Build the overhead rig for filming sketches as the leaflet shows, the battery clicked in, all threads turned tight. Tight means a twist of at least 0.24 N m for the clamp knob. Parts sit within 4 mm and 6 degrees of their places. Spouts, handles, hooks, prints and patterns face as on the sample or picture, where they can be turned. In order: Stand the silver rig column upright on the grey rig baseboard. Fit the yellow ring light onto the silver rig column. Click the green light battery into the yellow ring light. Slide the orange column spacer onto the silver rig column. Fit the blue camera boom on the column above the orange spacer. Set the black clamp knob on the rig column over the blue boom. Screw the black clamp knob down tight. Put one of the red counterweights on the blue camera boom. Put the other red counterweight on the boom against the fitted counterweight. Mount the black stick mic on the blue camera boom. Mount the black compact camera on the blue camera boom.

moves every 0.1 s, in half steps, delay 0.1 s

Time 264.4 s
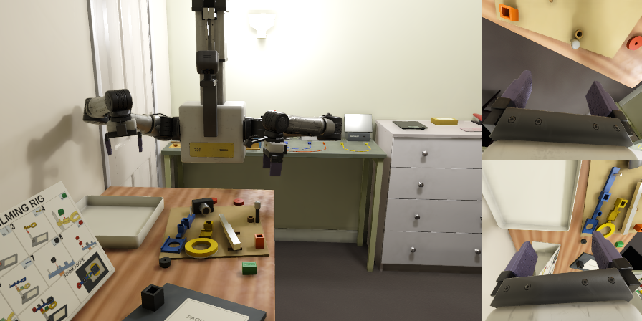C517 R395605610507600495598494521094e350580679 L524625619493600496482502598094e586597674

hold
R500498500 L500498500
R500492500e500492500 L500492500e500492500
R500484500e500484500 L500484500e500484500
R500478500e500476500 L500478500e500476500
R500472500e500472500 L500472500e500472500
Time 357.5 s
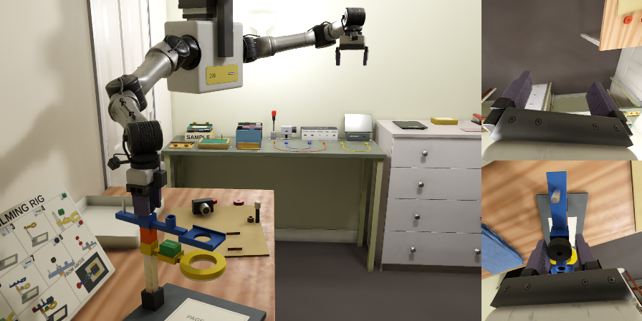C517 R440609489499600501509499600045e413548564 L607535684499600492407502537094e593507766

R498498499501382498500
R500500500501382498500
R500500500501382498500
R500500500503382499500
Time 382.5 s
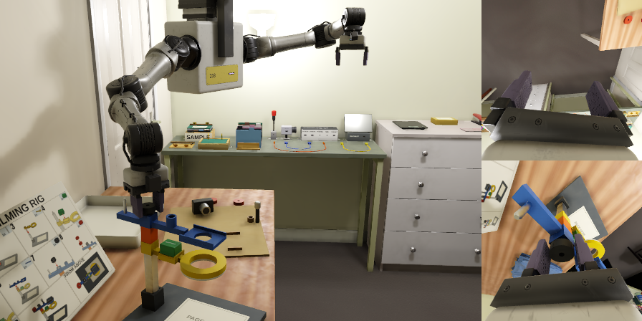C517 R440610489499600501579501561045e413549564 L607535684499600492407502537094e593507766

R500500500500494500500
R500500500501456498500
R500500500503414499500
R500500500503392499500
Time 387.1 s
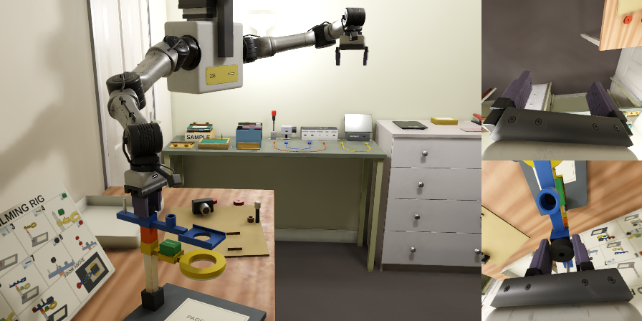C517 R440610489498600501437500422036e413547564 L607535684499600492407502537094e593507766

R501500498498606499500
R501500498498602499500
R500500500500568500500
R502500501500530500500
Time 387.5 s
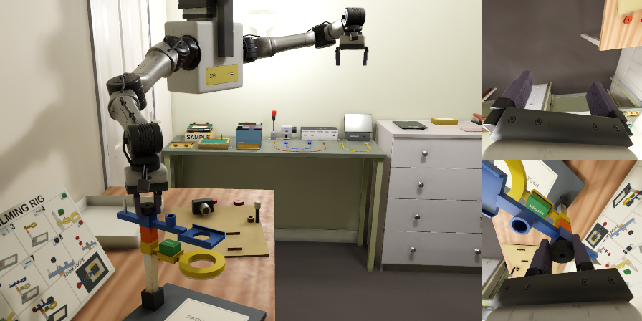C517 R440610489499600501402499480035e413548564 L607535684499600492407502537094e593507766

R503500499
hold
hold
R503500499500504500490
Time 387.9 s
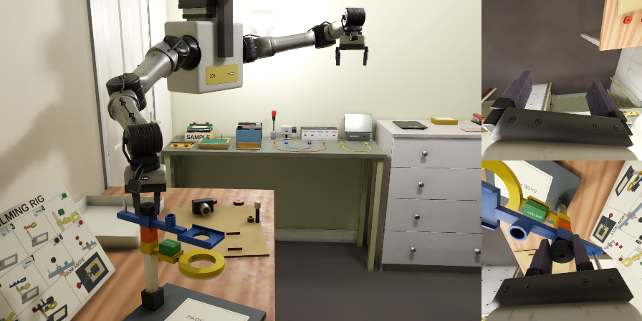C517 R440610489499600501401499485035e413548564 L607535684499600492407502537094e593507766

hold
hold
hold
R503500499500504500500
R503500499500516500500
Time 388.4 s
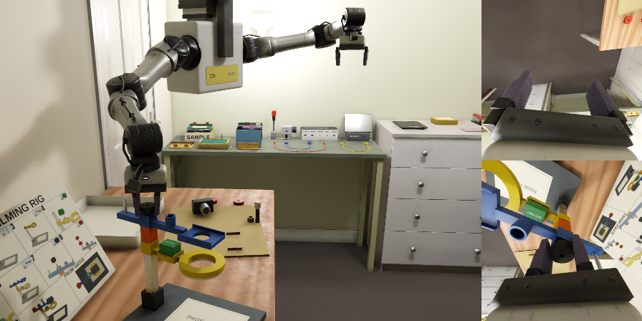C517 R440610489498600501401499485035e413548564 L607535684499600492407502537094e593507766

R503500499500528500500
R503500499500524500500
hold
hold
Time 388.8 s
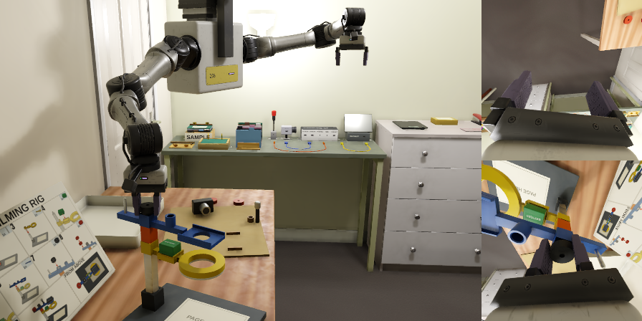C517 R440610489498600501400498496035e413548564 L607535684499600492407502537094e593507766

R503500499500500500500
R503500499500496500500
R503500499500496500500
hold
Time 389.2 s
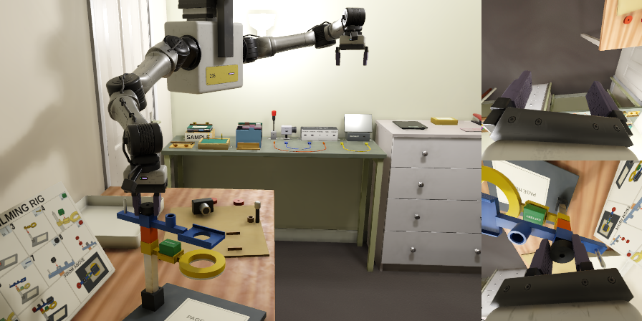C517 R440610489498600501400498495035e413548564 L607535684499600492407502537094e593507766

hold
R500500500500500500533
hold
hold
hold
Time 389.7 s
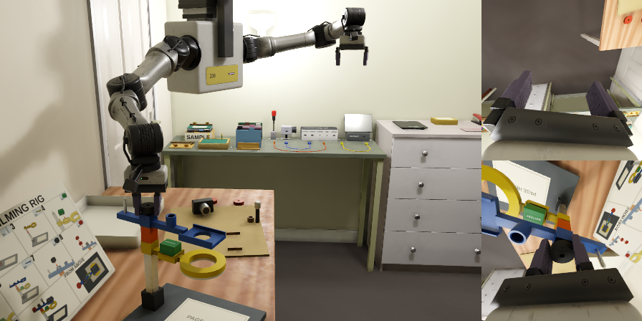C517 R440610489498600501400498494039e413548564 L607535684499600492407502537094e593507766

R500500500
hold
hold
hold
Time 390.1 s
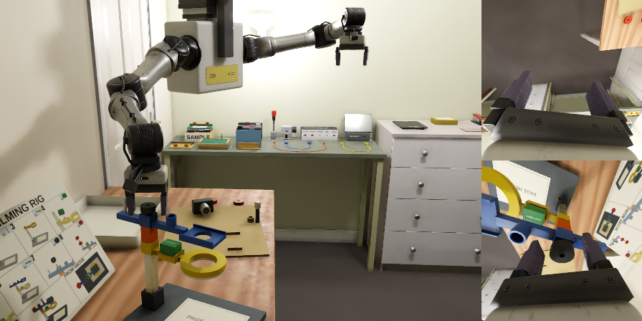C517 R440610489498600501400498494068e413548564 L607535684499600492407502537094e593507766

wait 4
R500496500
R500478500
R502460504
R507456522
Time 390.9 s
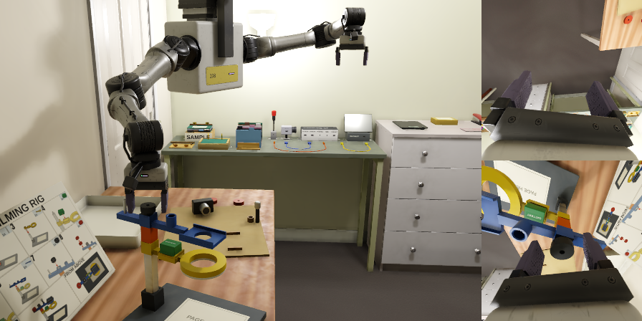C517 R440606489498600501400498494068e411546564 L607535684499600492407502537094e593507766

R516470547501500498500
R524492576e428466517
R531510598503500499500
R532522611504500501500
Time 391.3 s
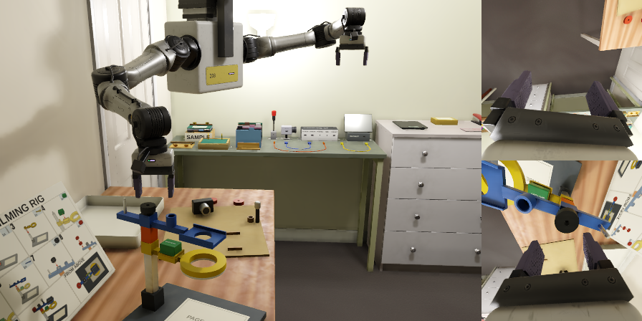C517 R445603503498600501400499494068e397540567 L607535684499600492407502537094e593507766

R532526613507500500500
R532528613507500500500
R533530612508500498500
R534532610508500498500
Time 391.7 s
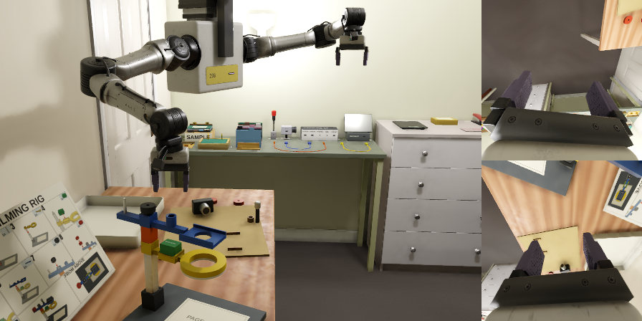C517 R451608526498600505400499494068e390535569 L607535684499600492407502537094e593507766

R533532609507500500500
R533534609507500500500
R533534609507500500500
R533534609506500499500
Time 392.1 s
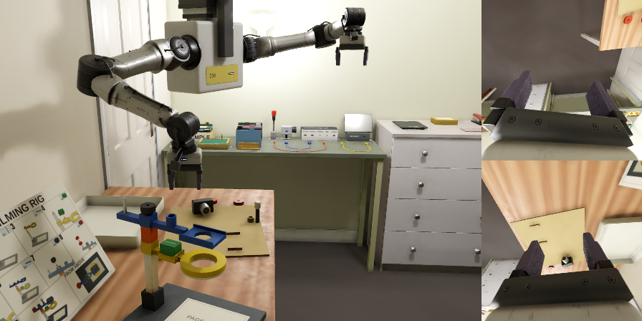C517 R458615548498600509400499494068e389535570 L607535684499600492407502537094e593507766

R533534609506500499500
R533534609508500498500
R532534606507500500500
R532534606507500500500
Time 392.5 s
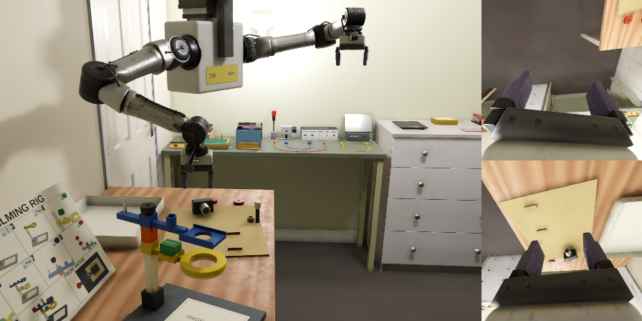C517 R464622571498599514400499494068e391542571 L607535684499600492407502537094e593507766

R532534606507500500500
R532536606507500500500e529554503
R532536606506500499500e532560507
R532534606506500499500
